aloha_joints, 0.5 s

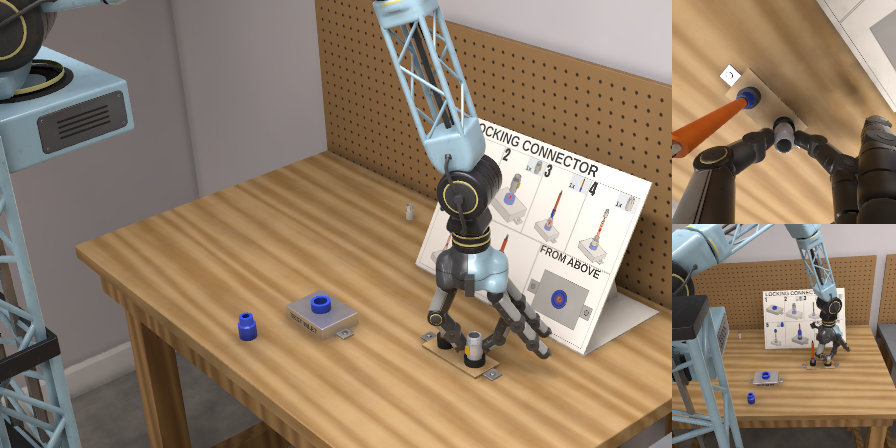R joints 38 71 -8 93 26 18 -15, 532 -460 51, 0 0 -100, 63 -77 1, 20, tips 0 -23 175, 30 111 168, 0 21 177, -30 111 168. Torso joints 851. Camera -577 -1513 1071, 55 69 -46, 75 -65 -8
[0.662, 1.238, -0.144, 1.623, 0.461, 0.308, -0.265, 0.13, 0.000, -0.023, 0.175, 0.030, 0.111, 0.168, 0.000, 0.021, 0.177, -0.030, 0.111, 0.168, 0.851]

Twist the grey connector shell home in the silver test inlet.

[0.652, 1.110, -0.152, 1.756, 0.412, 0.312, -0.402, 0.04, 0.000, -0.001, 0.166, 0.030, 0.105, 0.172, 0.000, -0.011, 0.162, -0.030, 0.105, 0.172, 0.852]
